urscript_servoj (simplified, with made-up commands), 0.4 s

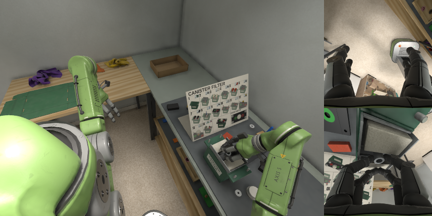R joints 0 -17 71 66 150 146 -25, 492 -85 964, 8 44 -89, -94 33 8, 17, tips 18 -14 146, 18 18 147, -18 5 146, -18 -5 146. L joints 46 -9 96 30 107 163 151, 383 507 1020, 0 0 -100, 0 -100 0, 126, tips 18 74 147, 18 -74 147, -18 -74 147, -18 74 147. Torso joints 714. Base. Camera 103 38 1559, 60 31 -74, 46 -89 0
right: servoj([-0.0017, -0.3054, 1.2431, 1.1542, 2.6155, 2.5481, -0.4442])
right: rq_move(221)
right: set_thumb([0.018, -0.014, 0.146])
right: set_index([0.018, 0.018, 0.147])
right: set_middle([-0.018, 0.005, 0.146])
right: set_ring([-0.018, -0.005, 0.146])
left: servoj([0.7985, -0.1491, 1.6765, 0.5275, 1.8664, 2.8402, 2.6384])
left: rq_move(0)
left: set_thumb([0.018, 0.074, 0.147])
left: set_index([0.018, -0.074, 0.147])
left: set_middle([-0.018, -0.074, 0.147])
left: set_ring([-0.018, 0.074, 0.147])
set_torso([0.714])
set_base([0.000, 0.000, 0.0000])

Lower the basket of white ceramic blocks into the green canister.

right: servoj([-0.0005, -0.3061, 1.2259, 1.1622, 2.6278, 2.5299, -0.4360])
right: rq_move(251)
right: set_thumb([0.018, -0.001, 0.139])
right: set_index([0.022, -0.002, 0.139])
right: set_middle([-0.018, -0.012, 0.136])
right: set_ring([-0.018, 0.012, 0.136])
set_base([0.000, 0.000, -0.0003])
